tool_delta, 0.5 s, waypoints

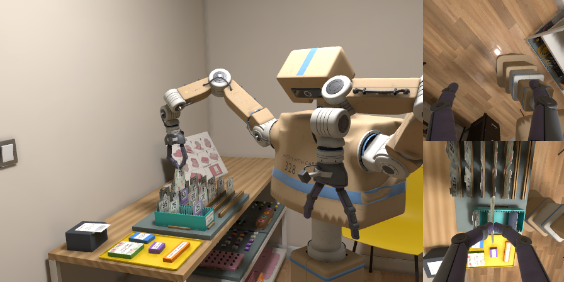R -159 400 1655, 9 99 4, 93 -7 -37, 0, tips 0 -6 144, 0 5 146. L 259 363 875, 0 100 0, -49 0 87, 126, tips 0 75 146, 0 -74 147. Base. Camera 659, -1 18 98, 100 5 0

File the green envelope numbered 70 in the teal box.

R469500517498494499500t500522487i500466476 L500500500500500500500 B500500500
